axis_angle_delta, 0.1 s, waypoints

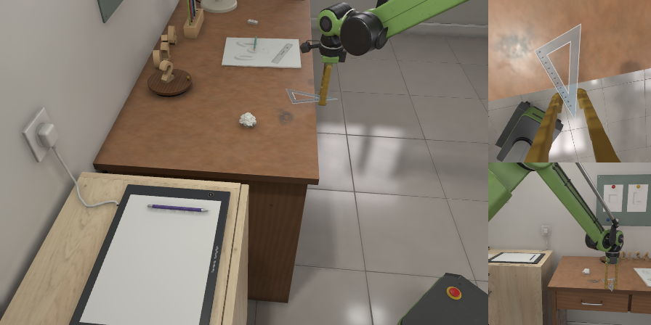R 840 24 28, 0 0 -100, 71 -71 0, 27. Camera 192 881 755, 55 -46 -70, -64 -77 0

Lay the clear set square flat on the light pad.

position: -0.2 0.9 4.8; rotation: 0.09 -0.97 0.21 0.1; gripper: 0.0
